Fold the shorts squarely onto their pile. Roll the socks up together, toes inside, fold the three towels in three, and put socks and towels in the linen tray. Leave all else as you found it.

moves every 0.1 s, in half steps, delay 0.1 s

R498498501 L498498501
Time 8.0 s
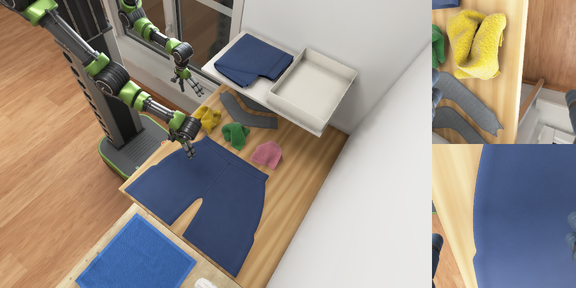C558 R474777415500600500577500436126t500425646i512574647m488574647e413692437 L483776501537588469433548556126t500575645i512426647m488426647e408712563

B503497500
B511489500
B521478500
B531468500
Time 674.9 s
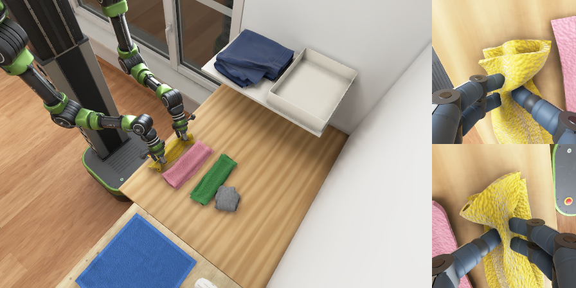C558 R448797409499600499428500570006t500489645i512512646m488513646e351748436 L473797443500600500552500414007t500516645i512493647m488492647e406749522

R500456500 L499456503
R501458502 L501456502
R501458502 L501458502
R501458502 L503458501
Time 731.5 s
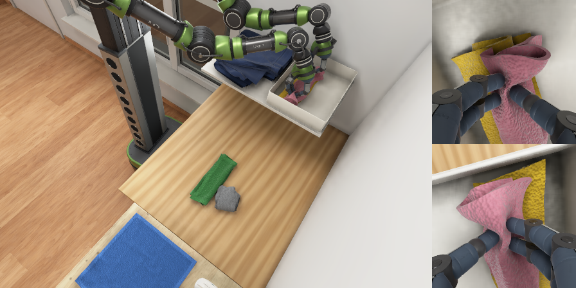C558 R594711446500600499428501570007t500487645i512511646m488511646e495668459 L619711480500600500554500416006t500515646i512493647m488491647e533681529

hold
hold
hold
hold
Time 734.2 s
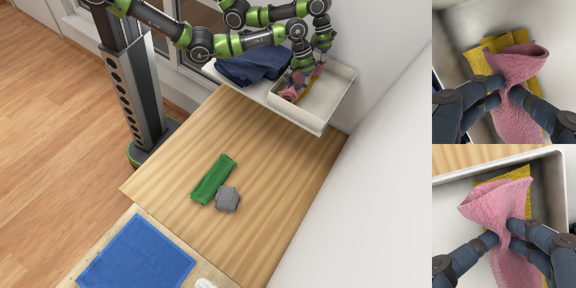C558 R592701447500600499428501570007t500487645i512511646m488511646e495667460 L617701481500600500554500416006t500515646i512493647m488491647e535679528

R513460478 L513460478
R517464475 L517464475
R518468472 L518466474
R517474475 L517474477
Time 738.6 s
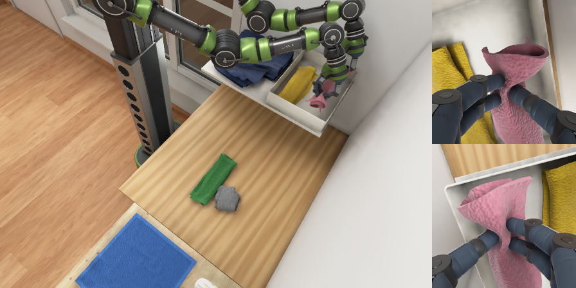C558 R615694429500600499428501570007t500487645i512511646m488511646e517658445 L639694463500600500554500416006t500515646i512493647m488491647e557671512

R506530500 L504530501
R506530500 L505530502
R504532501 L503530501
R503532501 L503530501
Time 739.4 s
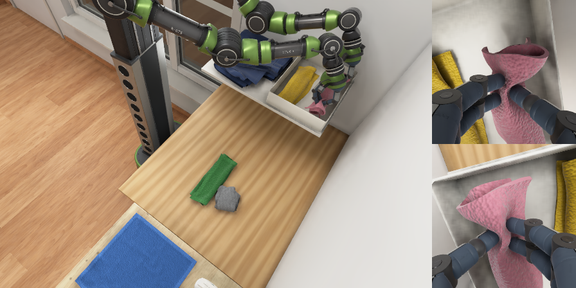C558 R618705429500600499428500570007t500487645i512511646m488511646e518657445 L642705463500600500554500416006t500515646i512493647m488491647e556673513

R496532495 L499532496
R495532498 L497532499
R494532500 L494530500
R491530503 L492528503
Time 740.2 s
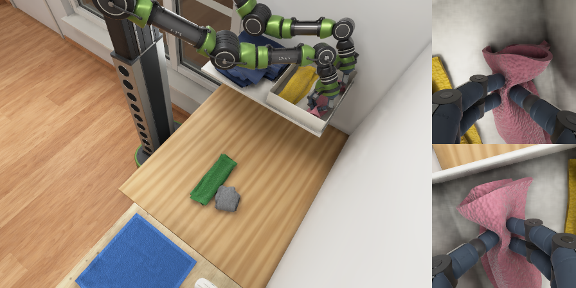C558 R616715430500600499428501570007t500487645i512511646m488511646e516662446 L640714465500600500554500416006t500514646i512493647m488491647e553677515

R484500508 L484500508
hold
hold
hold
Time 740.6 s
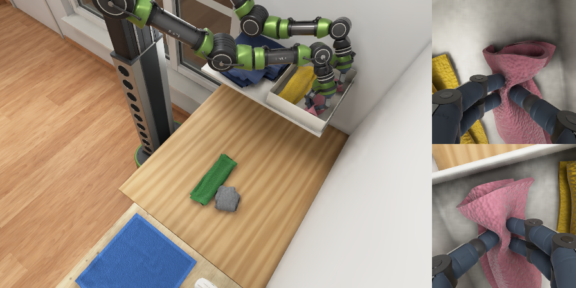C558 R614715432500600499428501570007t500487645i512511646m488511646e514664446 L638714466500600500554500416006t500514646i512493647m488491647e551679516

R497498499 L499498498
R499498496 L499498498
R501500496 L501500496
R502500493 L502500495
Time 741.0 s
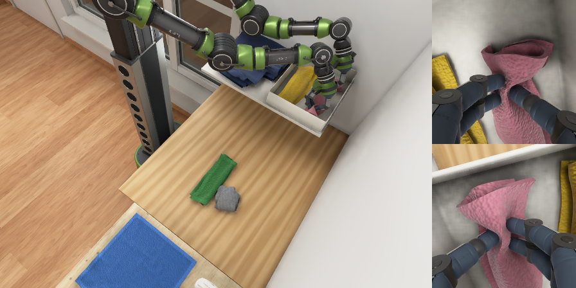C558 R615715431500600499428501570007t500487645i512511646m488511646e515663446 L639715466500600500554500416006t500514646i512493647m488491647e552678515

R502500493 L504500492
R502500493 L504500494
R502500495 L502500495
R501500496 L501500496
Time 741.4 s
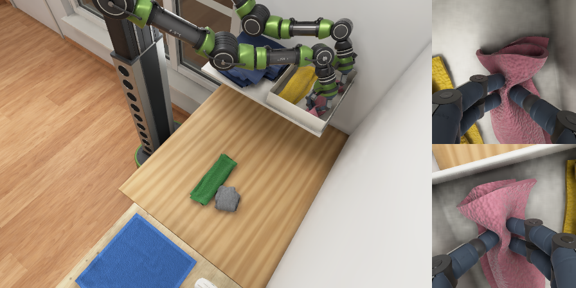C558 R616716430500600499428500570007t500487645i512511646m488511646e516661446 L640715465500600500554500416006t500515646i512493647m488491647e553677515

hold
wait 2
R496498499
hold
Rt500506497i500495498m500496498 Lt500491496i500507496m500507497
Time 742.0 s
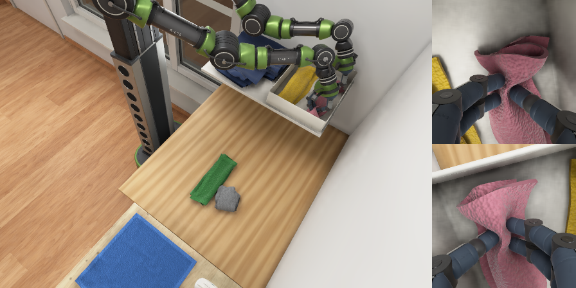C558 R616716430500600499428501570007t500487645i512511646m488511646e516660445 L640715464500600500554500416006t500515646i512493647m488491647e553677515

R494498500t500497499i500505500m500505500 L494498502t500501499i500495499m500495499
R491498503t500486500i500516500m500516500 L492498503t500513500i500482500m500483500
R489498504t500483501i500519500m500518501 L491498505t500517500i500478500m500480500
R487496505t500483501i500517500m500516501 L489498504t500517500i500480500m500482500
R487496505t500492500i500509500m500508500 L489498504t500509500i500489500m500490500
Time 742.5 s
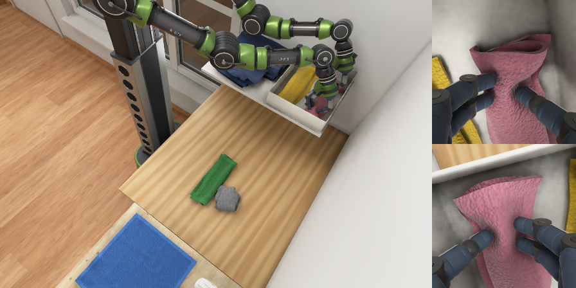C558 R616716430500600499428501570034t500473645i512525647m488525647e515662446 L640715465500600500554500416034t500527646i512476647m488476647e552678515

R489496504t500497500 L489496504t500503500m500496500
R491496503 L491496503t500499500i500499500
R491496503 L492494503t500499500
R491494503 L492494503
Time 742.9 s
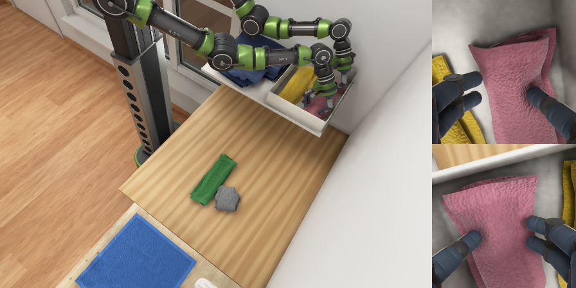C558 R615716431500600499428501570045t500468645i512531647m488530646e514663446 L639715466500600500554500416046t500532646i512469647m488469647e551679515

R492490503 L492490503
R494486500 L492486503
R494478500 L494478502
R494468500 L496468499
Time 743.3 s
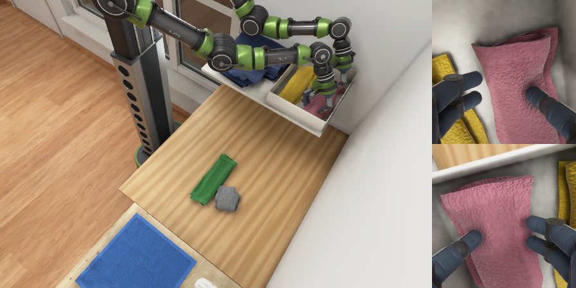C558 R614714432500600499428501570045t500468645i512531647m488530646e514664446 L638713466500600500554500416046t500532646i512469647m488469647e551679516

R496456499 L496456499
R496448499 L496448499
R496442499 L496440499
R496440499 L497438499
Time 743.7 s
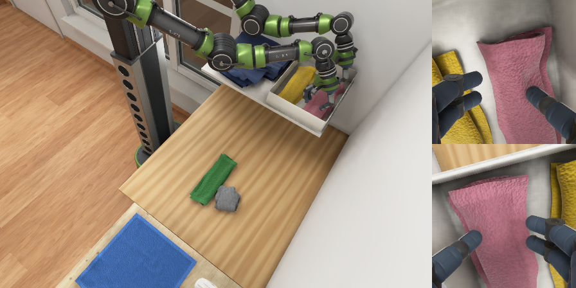C558 R614707432500600499428501570045t500468645i512531647m488530646e515663446 L638707466500600500554500416046t500532646i512469647m488469647e553677515

R496448499 L496448499
L496468499
R496484499
hold
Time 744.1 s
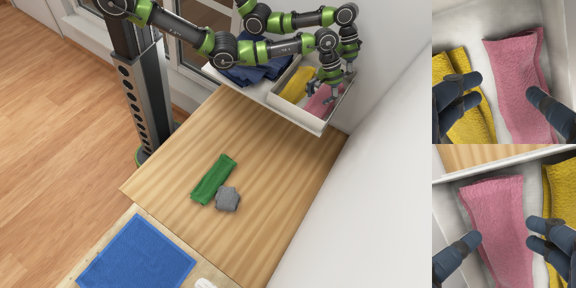C558 R614700432500600499428501570045t500468645i512531647m488530646e516662446 L638700466500600500554500416046t500532646i512469647m488469647e554675514

hold
hold
R496484499 L496484499
R494470500 L494468500
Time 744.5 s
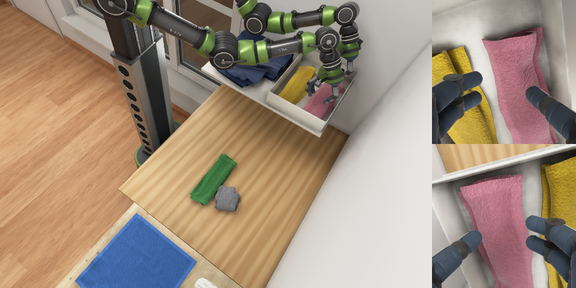C558 R614699432500600499428501570045t500468645i512531647m488530646e516661446 L638698466500600500554500416046t500532646i512469647m488469647e554675514

R488448502 L487448500
R479436505 L480436503
R465436515 L466436512
R449446522 L452444521
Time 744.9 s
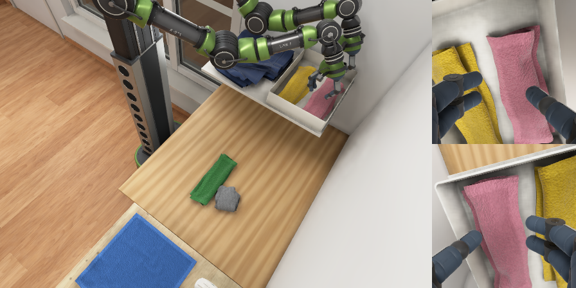C558 R612690433500600499428501570045t500468645i512531647m488530646e516661447 L636690467500600500554500416046t500532646i512469647m488469647e555674514

R436460529 L440460530
R430470531 L435470533
R438480528 L441480531
R450488522 L454486525
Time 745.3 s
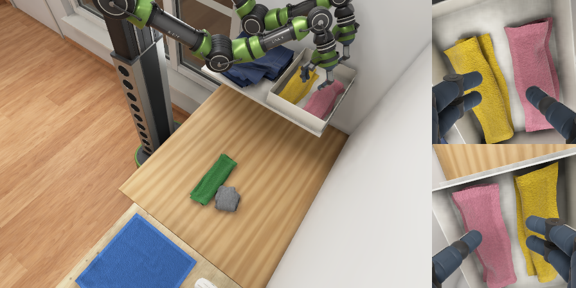C558 R601685438501600499428501570045t500468645i512531647m488530646e511669449 L626684472501600500554499416046t500532646i512469647m488469647e552679516

R468494511 L471492514
L485496505
hold
R496498499
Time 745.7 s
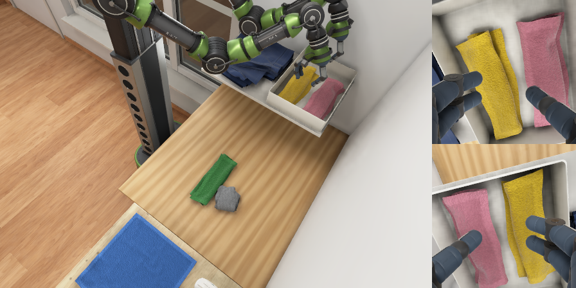C558 R598684439500600499428501570045t500468645i512531647m488530646e509671450 L623684474500600500554500416046t500532646i512469647m488469647e550680517

hold
hold
hold
hold
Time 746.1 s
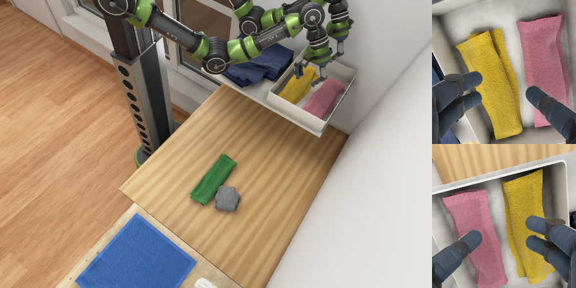C558 R598684440500600499428501570045t500468645i512531647m488530646e509671450 L623684474500600500554500416046t500532646i512469647m488469647e550680517

L496498499
hold
hold
B499497499
B498489496
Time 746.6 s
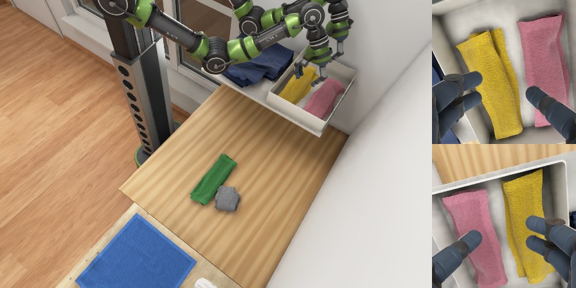C558 R598684439500600499428500570045t500468645i512531647m488530646e509671450 L623684474500600500554500416046t500532646i512469647m488469647e550680516

B495477491
B492464487
B490454483
L484492487 B488447480
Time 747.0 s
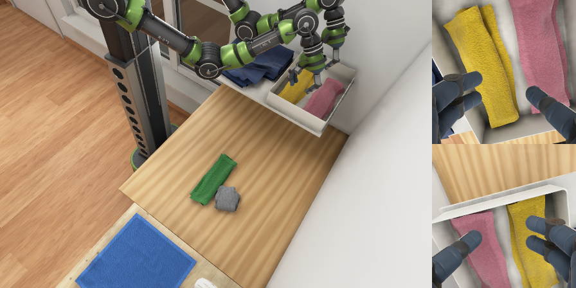C558 R586684423500600499431501572045t500468645i512531647m488530646e496671436 L612684457500600500551500414046t500532646i512469647m488469647e540680501

B486441478
B486438477
B486439477
B487442477
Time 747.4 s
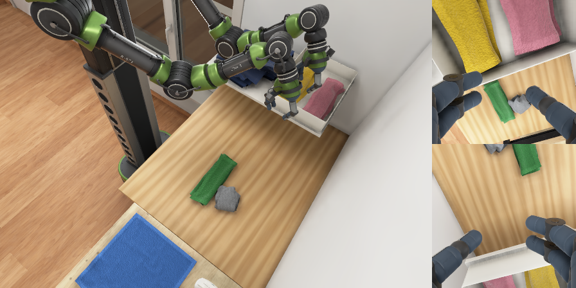C558 R559684392500600499436500577045t500468645i512531647m488530646e473671413 L588683424500600500545500411046t500532646i512469647m488469647e521680475

B488447479
B489453482
B491462486
B494473490
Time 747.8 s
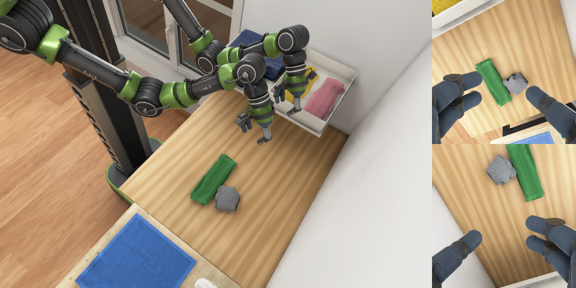C558 R538684370500600500441500581045t500468645i512531647m488530646e453671396 L568683400501600500540500408046t500532646i512469647m488469647e504680455

B497486494
hold
hold
hold
